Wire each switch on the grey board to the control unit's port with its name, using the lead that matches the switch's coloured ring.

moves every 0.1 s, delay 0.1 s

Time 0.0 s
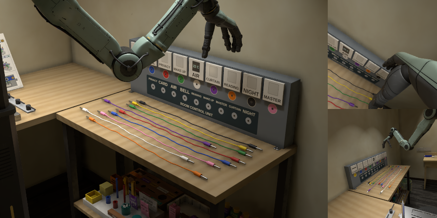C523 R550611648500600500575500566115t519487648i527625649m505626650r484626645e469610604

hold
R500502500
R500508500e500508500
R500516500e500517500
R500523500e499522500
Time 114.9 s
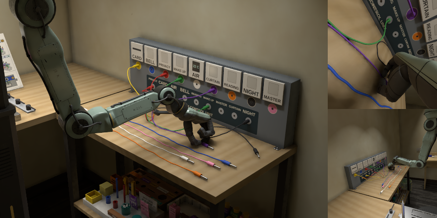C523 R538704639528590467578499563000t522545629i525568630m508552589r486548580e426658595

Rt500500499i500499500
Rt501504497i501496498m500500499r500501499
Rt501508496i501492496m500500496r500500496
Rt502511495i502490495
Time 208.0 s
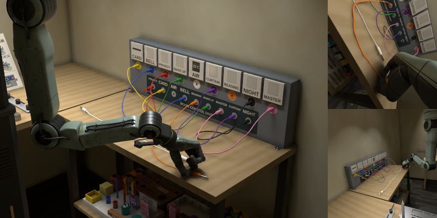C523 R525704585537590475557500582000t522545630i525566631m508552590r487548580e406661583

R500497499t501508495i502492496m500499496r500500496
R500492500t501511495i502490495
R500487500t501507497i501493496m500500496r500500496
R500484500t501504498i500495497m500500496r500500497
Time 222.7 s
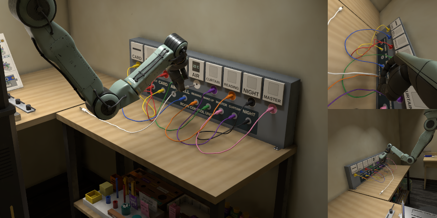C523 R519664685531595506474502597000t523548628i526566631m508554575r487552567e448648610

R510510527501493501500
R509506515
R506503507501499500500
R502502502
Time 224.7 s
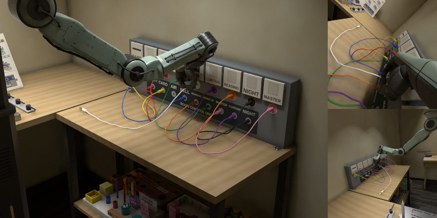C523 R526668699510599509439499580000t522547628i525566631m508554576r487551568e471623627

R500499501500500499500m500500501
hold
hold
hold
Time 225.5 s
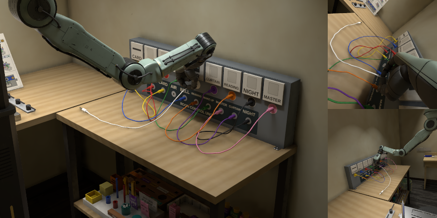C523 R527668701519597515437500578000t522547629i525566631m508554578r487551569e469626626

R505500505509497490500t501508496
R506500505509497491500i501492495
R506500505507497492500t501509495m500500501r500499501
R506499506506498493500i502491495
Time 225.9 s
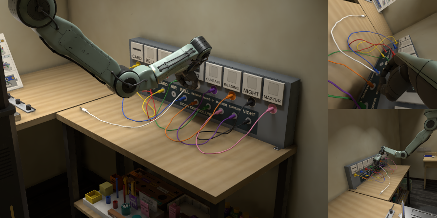C523 R529668702531591528433500574000t523547629i525566631m508554578r487551569e465632622

R508498507505498494500t500510495i502490494
R509499508505498495500t499511495m500499501r500500501
R510499509505499495500t499511495i502489494
R509499508505499495500t499512494i502488493
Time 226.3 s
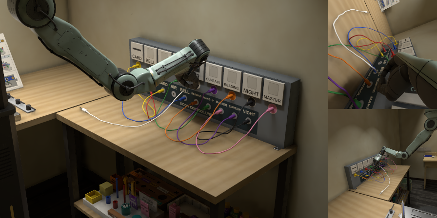C523 R531668705537585536431500572000t525547628i525566631m508553579r487550570e463634620

R507498506
R506497505502500498500
Rt500513493i503487492m500501499r500500499
hold
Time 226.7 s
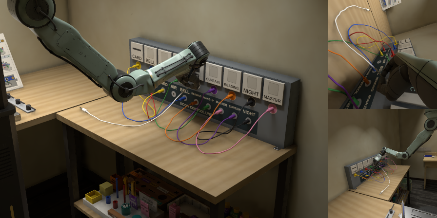C523 R531668705539583539430500571000t524547628i525566631m508553579r487550570e462635619

Rt500515493i503486492m500501498r500501499
Rt500514493r500501499
R502497501t499508495i501492494m500499502r500500502
R497497497t498497499i500503498m500498508r500499506
R493494493t498488502i499511500m500497508r500499506
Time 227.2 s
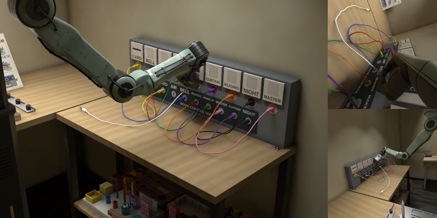C523 R531668705540583539430500571000t524547628i525566631m508554578r487551570e462636619

R488490490499501501500t499487502i499512500m500500508r500499507
R479485490498504502500t500491501i499508501m500501505r500498505
R469484493496509504500t500497499
R460490500494515507500
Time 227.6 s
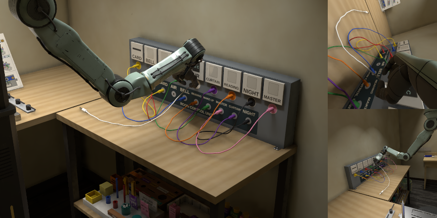C523 R526664701540584537432500573011t523535630i524578630m508552588r487549578e458639617

R452496507493520511500m500500501
R447498509493523513500
R447498509493524513500
R446499509494525514500
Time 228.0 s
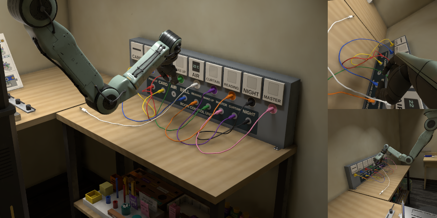C523 R503661702534593515460500592012t522534629i523578630m508552590r487548579e442648618

R445500509496525515500
R444500509498525516500
R444500509499525516500
R444500508501525516500
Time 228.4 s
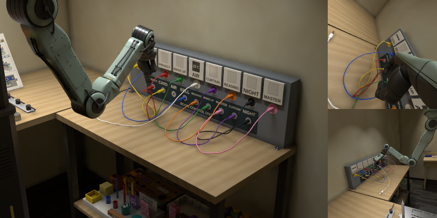C523 R480661705517598501492500600012t522534629i523578630m508552590r487548579e433651618

R444501507502525516500
R445502507504525516500
R446503506505525515500
R447510505506524514500
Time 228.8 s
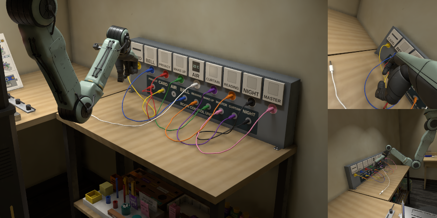C523 R455662708494600502531500595012t522534629i523578630m508552590r487548579e421655615

R448520505507523513500
R453532505507521511500
R460541505507518509500
R467545504507515507500
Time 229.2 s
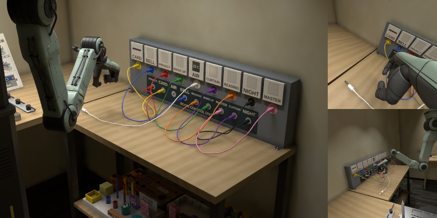C523 R432670711479596517562500579012t522534628i523578630m508552590r487548579e410659603

R473544503506512506500
R479537502504509505500
R486527502503506503500
R492515501503504502500
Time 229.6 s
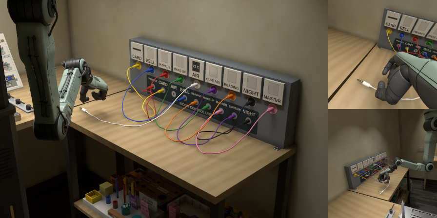C523 R418690713475592529576500565012t522534629i523578631m508552590r487548579e405661591

R496507500
hold
hold
R500501501
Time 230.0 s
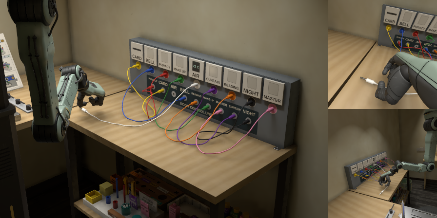C523 R416692714474591532578500563012t522534628i523578631m508552590r487548579e405661589

R498504502t500503500i500497500
R495509504t500504499i500496499m500500499r500500499
R493514506499501500500t500501500i500499500m500501500r500500501
R492517507i500499500
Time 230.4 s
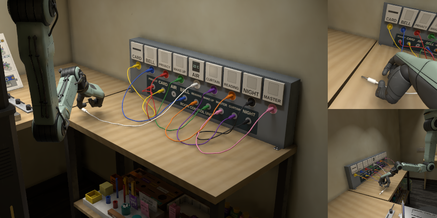C523 R415695715474591532578500563008t522537628i524576630m508552589r487548579e405661590

R493516505t500505498i501494498m500500498r500501498
R496514502t500499500i500499500m500499500r500501500
R499511501t500501500i500499500
R500510500t500498501i500503501m500500501r500500501
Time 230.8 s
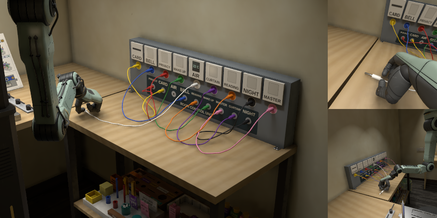C523 R413703717474591531578501562006t522538628i524574630m508552589r487549579e405661591

R500508500t500500501
R500505500
R500502500
hold
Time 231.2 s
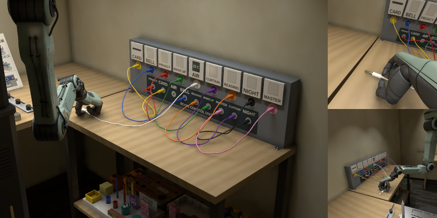C523 R413705717474591532578500562007t522538628i524575630m508552589r487549580e405661591

hold
Rt500503500i500497500
Rt500504500i500495500
hold
Rt499503500i500495500
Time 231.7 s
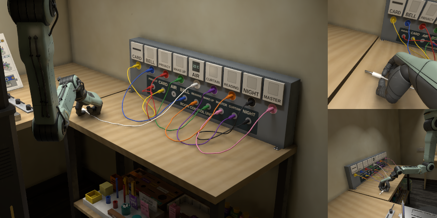C523 R413705717474591532578500562002t523541628i524572630m508552589r487549580e405661591

Ri500496500
Ri500495500
Rt500503500i501495500
Rt500499500i500499500
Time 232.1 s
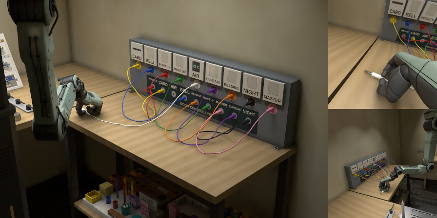C523 R413705717475591532578500562000t523543628i525567631m508552589r487549580e405661591

Rt500503499i501497498m500500499r500500499
R500502500t500507497i501494496m500500496r500500496
Rt501509496i502492495
Rm500500496r500500496
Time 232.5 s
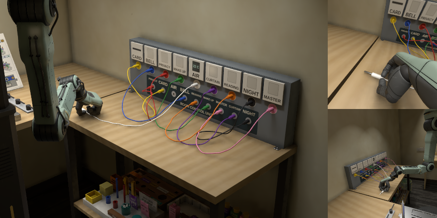C523 R413705717475591532578500562000t523545627i525565629m508552586r487549576e405661591

R500499500i501493497m500500496r500500497
R500496500t501508497i501492496m500500496r500500497
R500492500t500505498i500495498m500500496r500501497
R500489500t500503499i500497499m500500496r500501497
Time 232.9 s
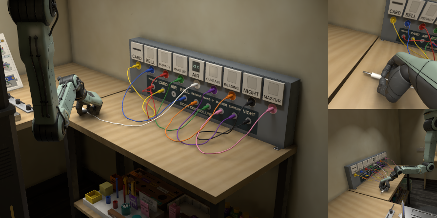C523 R413704717475591531578501562000t522545627i525565630m508552581r487549573e405661591

R500486500m500500496r500501497
R500483500m500501497r500501497
R500486501i501496498m500501498r500501497
R500493501
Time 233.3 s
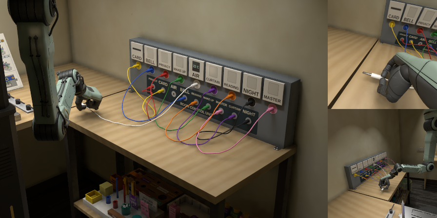C523 R413698717475591532578500562000t522545628i525565630m508553577r487551569e405661592

hold
hold
hold
R506487498500505499500
R513472496500510499500
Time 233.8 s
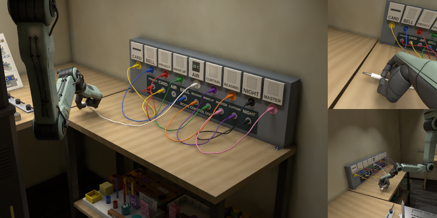C523 R413697717475591531578500562000t522545628i525565630m508553576r487551567e405661592

R521458495500515498500t501504499m500501499r500501500
R527450493500520498500t501505498i501495497
R533450491500524498500t501506498i501494497
R538454490499527497500t501507497i501493496
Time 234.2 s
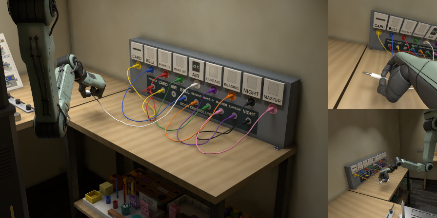C523 R423677714486592538592498539000t522545628i525565630m508554575r487552567e405660599

R542463488498529497500t501508496i501492496
R545473487498531497500t502509496i502491495
R547484487498532496500
R547493487498532496500
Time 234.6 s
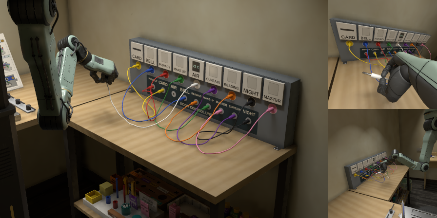C523 R440664710504592538600495502000t522546628i525565630m508554575r487552567e405658609

R547501487497532497500t501509496
R547508488497531498500
R546520490498531497500
R544531493499530496500
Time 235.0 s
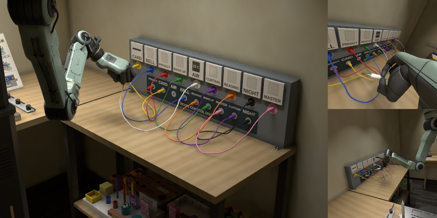C523 R461664704523593529590491457000t522546628i527565630m508554575r487552567e409654621

R534535499499524497500
R523534504498518499500
R518531507497515501500
R521525512498511501500
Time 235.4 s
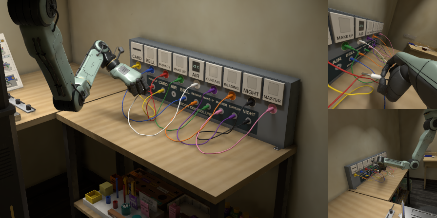C523 R478680703535593515566487426000t522546628i527565630m508554575r487552567e417647634

R524519518499507500500
R526514522499504500500
R526509524500501501500
R524506523
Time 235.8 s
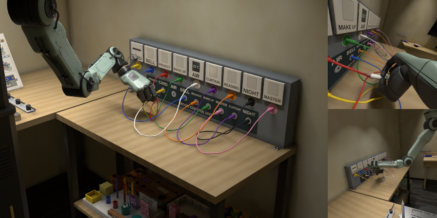C523 R489688711536593509558485420000t522546628i527565630m508554575r487552567e424636648

R520505520
R514503515
R508501508
R503500504
